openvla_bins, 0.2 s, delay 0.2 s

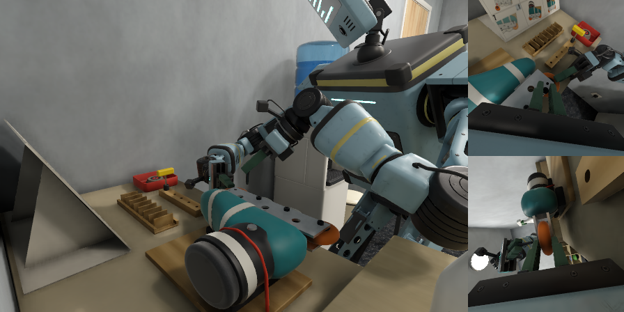R -12 96 751, 38 25 -89, -2 97 26, 23. L 35 27 676, -67 64 38, 29 -25 93, 12. Base. Camera 357, 1 -97 -25

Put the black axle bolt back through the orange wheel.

128 128 128 128 128 128 0 128 128 128 128 128 128 0 128 128 128
